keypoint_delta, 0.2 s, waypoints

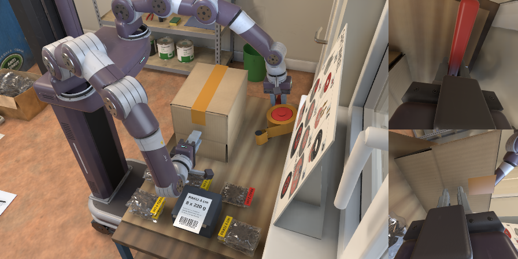R -37 753 748, 34 12 93, 5 -99 11, 22. L 279 807 957, 17 98 -5, 92 -17 -36, 26. Base. Camera 896, -4 69 72, 100 6 0

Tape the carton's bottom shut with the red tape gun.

R500500499500501501500501501 L493526472486502498503498491 B500500500
